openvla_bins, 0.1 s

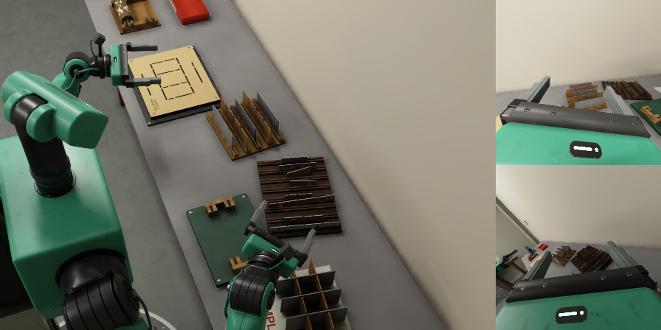R 85 122 1379, 37 -62 69, 86 51 0, 110. L -257 -281 1762, 98 -7 18, 15 85 -51, 110. Base. Camera 1399, 1 -67 -75

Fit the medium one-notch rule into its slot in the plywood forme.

127 127 128 128 128 128 255 127 128 129 128 128 128 255 121 142 119
